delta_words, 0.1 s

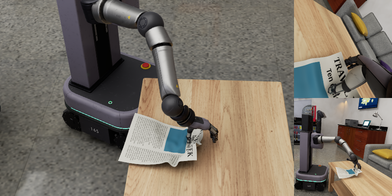R 126 1242 1165, 1 100 -6, 98 0 18, 73, tips 12 -1 105, 17 82 105, 3 85 105, -11 83 102. Camera 1699, -3 67 74, 100 5 0

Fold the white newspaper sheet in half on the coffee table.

R up 4 tipaway 0 open 1t500498500i501500500m500499500r500500500
